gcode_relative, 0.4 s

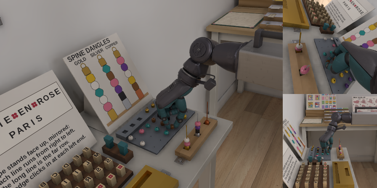R 690 284 820, -7 -1 -100, 46 89 -5, 0, tips 15 38 121, 16 61 122, 7 33 80, -8 29 71, -16 31 62. Base. Camera 186 635 1300, 76 -39 -51, -51 -85 -11

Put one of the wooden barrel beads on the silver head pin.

G91 G1 X-3.6 Y-1.4 Z27.2
M100 (middle) -0.6 -1.1 -4.2
M100 (ring) 0.2 -0.4 -4.5
M100 (little) -0.7 -0.4 -1.4
